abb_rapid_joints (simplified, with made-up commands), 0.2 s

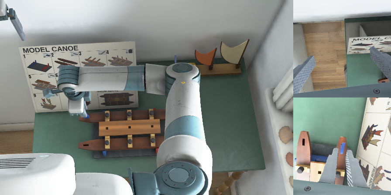R joints 57 17 -87 99 57 -88 -3, 506 -4 138, 0 0 -100, 99 -10 0, 18. L joints 74 30 -67 78 73 -101 44, 711 218 359, 0 0 -100, 0 -100 0, 128. Torso joints 901. Base. Camera -23 -158 1362, 41 -6 -91, -15 -99 0
T_ROB_R: MoveAbsJ [56.9,16.9,-87.0,98.6,57.3,-87.7,-2.6], v10, fine, tool0;
T_ROB_R: g_MoveTo 18.4;
T_ROB_L: MoveAbsJ [74.4,29.8,-67.2,78.4,73.3,-101.3,44.1], v10, fine, tool0;
T_ROB_L: g_MoveTo 128.0;
Set_torso [900.8];
Set_base [0.0,0.0,0.0];

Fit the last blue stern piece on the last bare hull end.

T_ROB_R: MoveAbsJ [58.5,20.3,-83.9,102.4,59.7,-90.1,1.0], v200, fine, tool0;
Set_base [0.0,-0.1,0.0];
